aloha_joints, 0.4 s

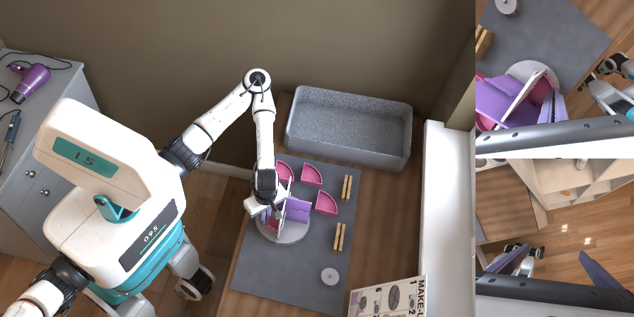R joints -24 130 36 99 -53 90 -151, 419 -336 324, 0 0 -100, 0 -100 0, 128. L joints -31 101 20 139 -93 76 30, 285 322 98, 0 1 -100, -41 -91 -1, 3. Torso joints 363. Base. Camera 612 -233 1418, -34 44 -83, 81 58 -2
[-0.548, 1.764, 0.350, 2.426, -1.619, 1.319, 0.528, 0.02, -0.418, 2.278, 0.630, 1.721, -0.928, 1.562, -2.627, 1.00, 0.363, 0.000, 0.000, 0.000]

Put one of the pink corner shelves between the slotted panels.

[-0.553, 1.764, 0.349, 2.423, -1.618, 1.315, 0.525, 0.21, -0.417, 2.277, 0.630, 1.721, -0.928, 1.563, -2.627, 1.00, 0.363, 0.000, 0.000, 0.000]
